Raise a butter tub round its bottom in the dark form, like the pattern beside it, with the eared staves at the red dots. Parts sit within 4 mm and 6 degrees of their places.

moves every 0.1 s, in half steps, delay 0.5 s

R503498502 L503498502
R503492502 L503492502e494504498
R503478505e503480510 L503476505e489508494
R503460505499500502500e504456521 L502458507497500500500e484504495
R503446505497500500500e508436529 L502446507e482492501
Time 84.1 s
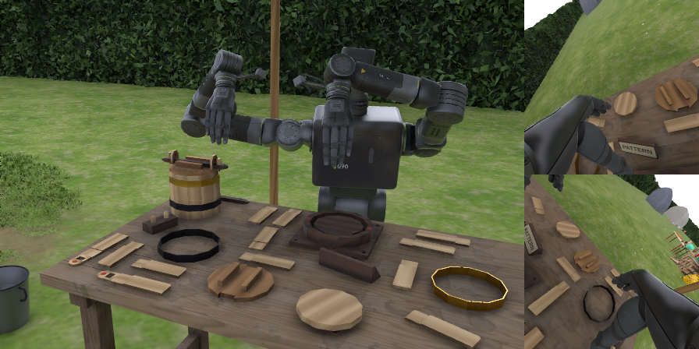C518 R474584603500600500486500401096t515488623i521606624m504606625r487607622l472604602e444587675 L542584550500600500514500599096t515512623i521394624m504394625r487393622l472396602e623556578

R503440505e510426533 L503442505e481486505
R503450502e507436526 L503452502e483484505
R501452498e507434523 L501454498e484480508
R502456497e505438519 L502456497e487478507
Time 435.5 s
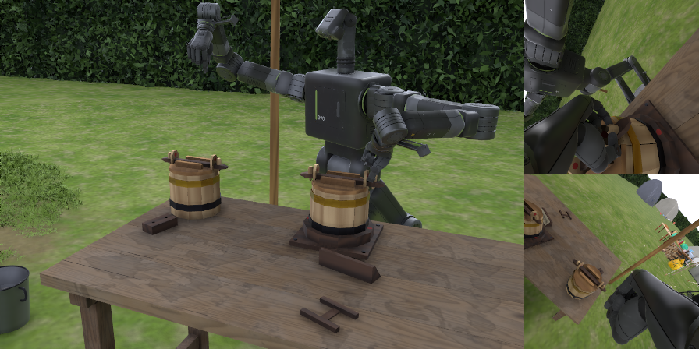C518 R448547702500600500477500403000t522544580i518548625m506544575r490540566l478539560e466552779 L577612584467593516461503408003t517467606i518441608m506455563r490457555l478458551e648570586

Lt500501500i500499500
Lt500502500i500499500
Lt500503500i500498499
Lt500503501i500497500
Lt500508500i499491499m500501504r500502504l500501503
Lt500506501m500502507r500501503
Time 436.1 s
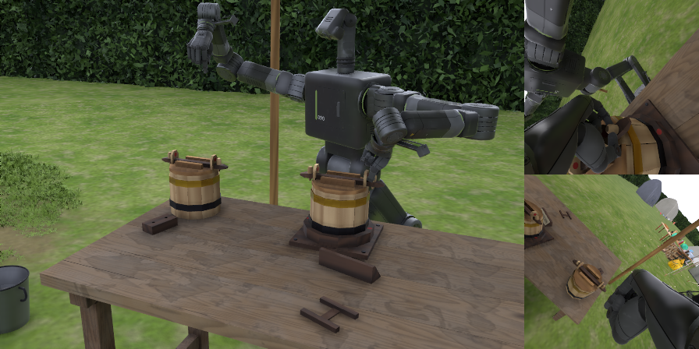C518 R448547702500600500477500403000t522544580i518548625m506544575r490540566l478539560e466552779 L577612584467593517461503408004t517467607i518440609m506455563r490457555l478458551e648570586

Lt500504499m500502507r500502506l501502506
Lm500500506l500501504
Lm500499504l500500503
Lm500499503r500500502l500500502
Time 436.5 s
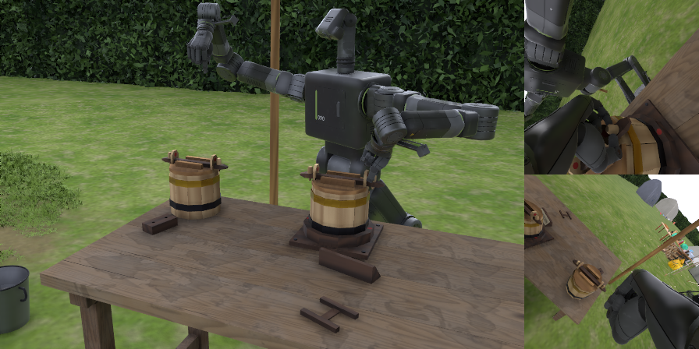C518 R448547702500600500477500403000t522544580i518548625m506544575r490540566l478539560e466552779 L577612584467593516461503408009t517471607i518437608m506455563r490457556l478458551e648570586

L503482500r500500502
L507456498m500500501r500500502
L524438509500502503500r500500502l501500501
L551434530502504507500r500500502
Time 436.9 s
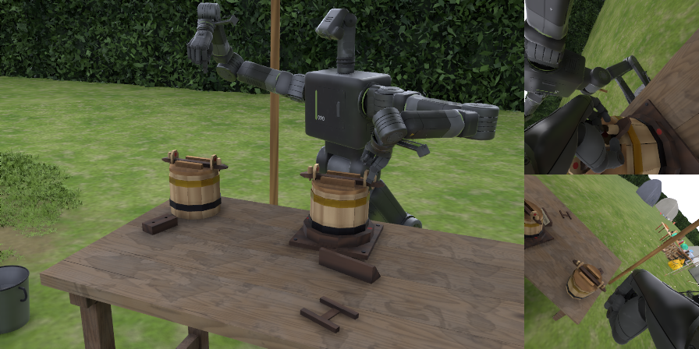C518 R448547702500600500477500403000t522544580i518548625m506544575r490540566l478539560e466552779 L577612584467593516461503408017t517476606i517430607m506457571r490459562l478460556e648570586

L570438547504504508500t499506500i499494500
L579440555502504507500t498512505i498489505l500500501
L568448546502504504500t498515512i498485513e556486552
L549458525503502502500t499514516i499489515e539462541
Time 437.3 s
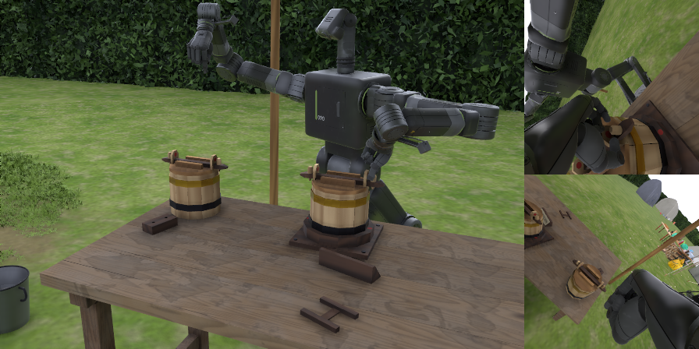C518 R448547701500600500477500403000t522544580i518548625m506544575r490540566l478539560e466552779 L578607584467593517461503408018t517476606i517430607m506456574r490459564l478461558e649569586

L534466509e525446533
L526470503i500497504e519442530
L524470501i500498501e517442531
L511476483e499448512
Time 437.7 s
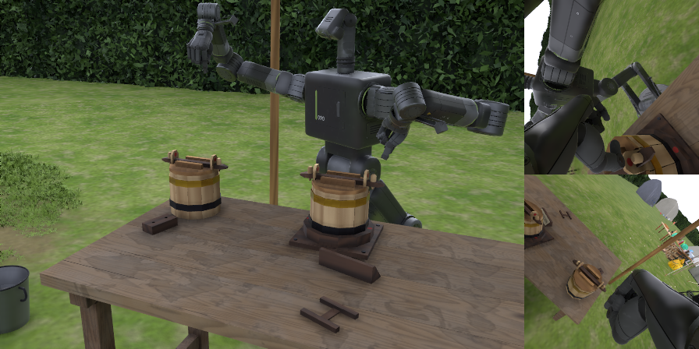C518 R448547702500600500477500403000t522544580i518548625m506544575r490540566l478539560e466552779 L592594593462591518458501409030t516484609i515422611m506456574r490459566l479461559e662568597

L489486453500500497500e475458483
L472492432498498496500e454458464
L464498426498496493500e447460461
L463502430496494492500e446468462
